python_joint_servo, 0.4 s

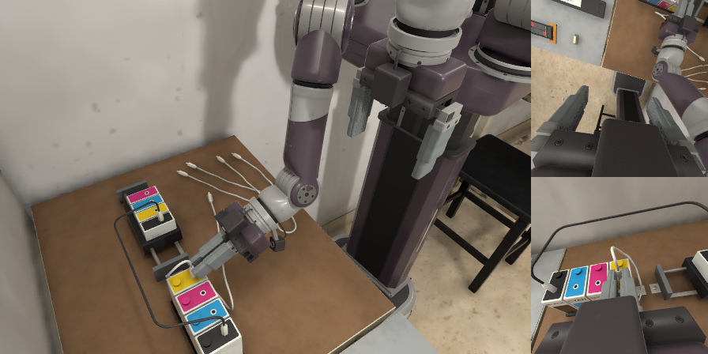R joints -38 72 54 33 53 -51 -18, 571 30 108, 91 -9 -41, -10 -99 -1, 9. L joints 0 9 12 126 0 33 1, 352 189 373, 0 0 -100, 1 -100 0, 94. Torso joints 908. Camera 709 386 662, -46 -57 -68, -79 61 1
right.servo_j([-0.657, 1.252, 0.937, 0.584, 0.924, -0.895, -0.311])
right.gripper.move(0.009)
left.servo_j([-0.001, 0.160, 0.202, 2.200, 0.003, 0.576, 0.009])
left.gripper.move(0.094)
torso.move(0.908)

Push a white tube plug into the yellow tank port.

right.servo_j([-0.651, 1.228, 0.949, 0.601, 0.919, -0.875, -0.309])
right.gripper.move(0.000)
left.servo_j([-0.001, 0.159, 0.201, 2.199, 0.003, 0.579, 0.009])
